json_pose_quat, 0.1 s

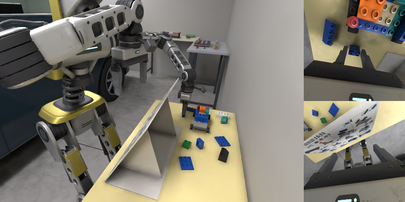R 340 -36 321, 0 0 -100, 0 -100 0, 110. L 365 391 35, 0 0 -100, 26 -97 0, 41. Base. Camera 676 -440 532, -48 75 -45, 84 55 3
{"right": {"position": [0.340, -0.036, 0.321], "rotation": [0.000, -1.000, 0.001, 0.000], "gripper": 0.110}, "left": {"position": [0.365, 0.391, 0.035], "rotation": [0.000, 0.992, 0.129, -0.001], "gripper": 0.041}, "base": [0.000, 0.000, 0.000]}

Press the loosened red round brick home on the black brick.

{"left": {"position": [0.365, 0.391, 0.042], "gripper": 0.046}}
